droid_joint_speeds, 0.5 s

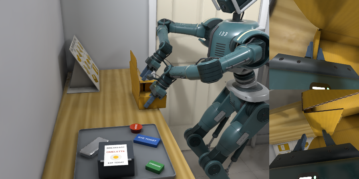R joints 95 39 -107 121 -133 74 -87, 493 -124 894, 62 0 -79, 1 100 0, 55. L joints 85 33 -107 110 -141 70 -88, 519 106 826, 61 0 -79, 0 -100 0, 9. Torso joints 338. Base. Camera 757 1355 1425, -13 -92 -38, -99 15 -1

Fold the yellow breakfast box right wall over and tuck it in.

[-0.15, -0.21, -0.15, -0.30, -0.16, -0.06, 0.01, 0.65, 0.00, 0.01, 0.00, 0.01, 0.00, 0.00, 0.00, 0.96, -0.002, 0.000, 0.000, 0.000]
